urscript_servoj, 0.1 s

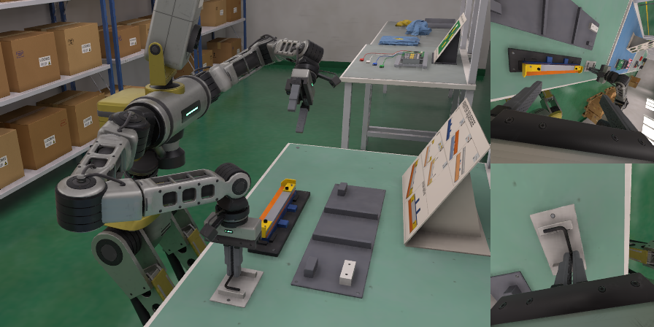R joints 72 78 -80 128 -97 86 140, 330 -304 26, 0 0 -100, -100 1 0, 5. L joints 123 63 -105 117 -41 61 45, 365 113 244, -1 -71 -71, -3 -71 71, 110. Torso joints 372. Base. Camera 652 -1183 650, -29 88 -38, 95 31 -1
servoj([1.2613, 1.3641, -1.3934, 2.2265, -1.6959, 1.5080, 2.4430]) # right
rq_move(244) # right
servoj([2.1441, 1.0954, -1.8386, 2.0414, -0.7117, 1.0670, 0.7836]) # left
rq_move(0) # left
set_torso([0.372])
set_base([0.000, 0.000, 0.0000])

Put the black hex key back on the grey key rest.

servoj([1.2586, 1.3633, -1.3949, 2.2253, -1.6985, 1.5057, 2.4429]) # right
rq_move(255) # right
